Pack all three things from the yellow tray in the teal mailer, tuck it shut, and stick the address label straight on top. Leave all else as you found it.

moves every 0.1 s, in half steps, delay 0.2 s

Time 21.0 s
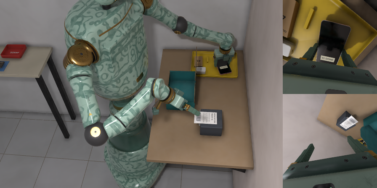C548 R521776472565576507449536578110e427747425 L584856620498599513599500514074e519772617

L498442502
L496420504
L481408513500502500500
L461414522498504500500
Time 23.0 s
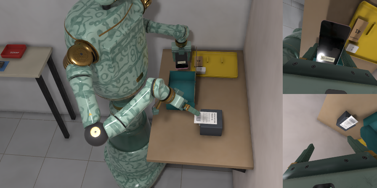C548 R520776472565576507449536578110e427747425 L520834606500600504600500494074e455778637

L485500385496506500500e516536433
L485500385496508500500e514532427
L488506387494508500500e514528427
L488516393496506500500e516522435
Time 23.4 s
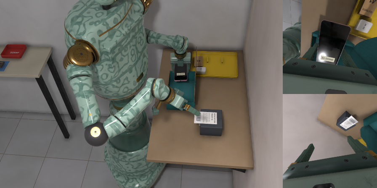C548 R520776472565576507449536578110e427747425 L517834582500600502599500489074e458786623

L492552428496504500500e520510471
L496584464e524502503
L497590490
L500572500
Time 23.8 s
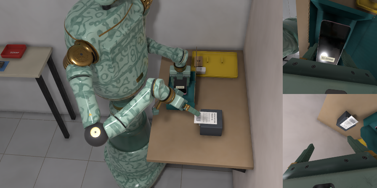C548 R520776472565576507449536578110e427747425 L515845566500600500599500486074e463789615

L500552504
L500534504500500500500
L500514504
hold
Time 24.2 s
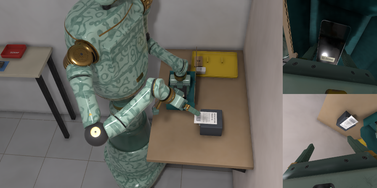C548 R520776472565576507449536578110e427747425 L515857566500600500599500486074e466789617

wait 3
L500500500
L500502500
hold
hold
L500500500
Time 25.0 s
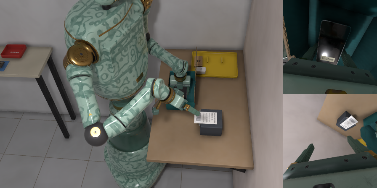C548 R520776472565576507449536578110e427747425 L515857566500600500599500486074e466789617

L500498500500500500513
hold
hold
hold
L500498500
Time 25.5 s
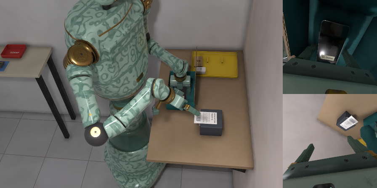C548 R520776472565576507449536578110e427747425 L515857566500600500599500486087e466789617

L500488502
L500474502
L498448500
L498426502
L499414514498500500500
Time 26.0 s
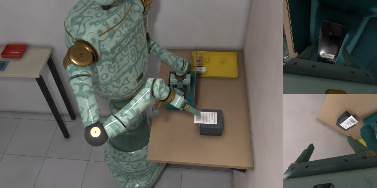C548 R520776472565576507449536578110e427747425 L515851566500600500599500486087e464789617

L500414532496500500493
L499442562494500502500
L499472590490500503500e476470571
L498488604488500503494e473458588
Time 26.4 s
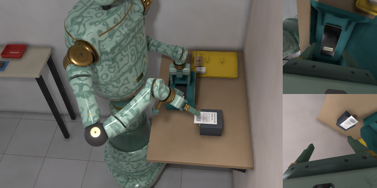C548 R520776472565576508449536578110e427747425 L515835573500600497599500486080e460787620

L500492606488500501500e471452588
L504498604488500501495e474452576
L510506604488500501500e479454561
L520516601488500503500e489462547
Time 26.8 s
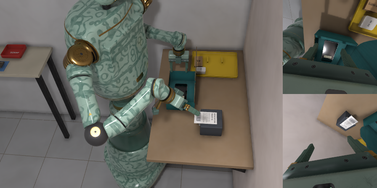C548 R520776472565576508449536578110e427747425 L515834594498599488599500486069e454778638

L529524596488500501500e504474534
L549528579488500501500e529492522
L569528558486502501500e557506513
L590522525486500501500e582516499
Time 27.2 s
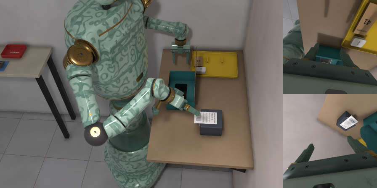C548 R520776472565576507449536578110e427747425 L522838614497598479599500486069e455772646

L598516498488500501500e595518487
L595510483490500501500e593518479
L583508479490500501500e583514477
L559506485494500500500e559510481
